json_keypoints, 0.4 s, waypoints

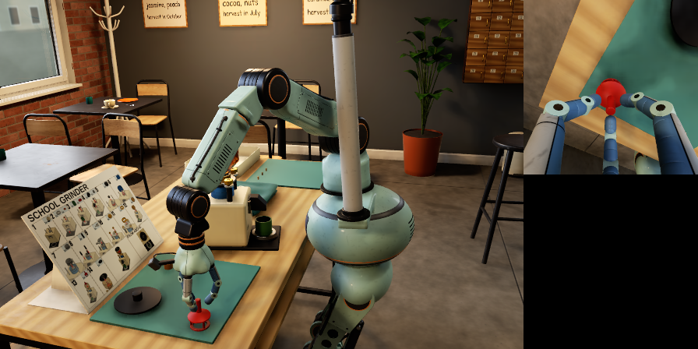R 245 542 79, -1 0 -100, 6 -100 0, 32, tips 0 -24 147, 21 12 146, -21 12 147. Base. Camera -233 1433 738, 31 -89 -33, -95 -31 -3
{"arm": {"points": [246.5, 542.2, 199.2, 243.8, 568.2, 79.3, 247.0, 516.6, 79.2], "thumb": [0.0, -24.0, 146.5], "index": [20.6, 11.7, 146.5], "middle": [-20.8, 11.7, 146.9]}, "base": [0.0, 0.0, 0.000]}

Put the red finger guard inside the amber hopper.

{"arm": {"points": [246.4, 542.2, 199.4, 244.2, 561.0, 79.5, 246.5, 523.9, 79.4], "thumb": [0.0, -15.6, 146.6], "index": [14.4, 8.6, 146.6], "middle": [-12.0, 7.0, 146.1]}}
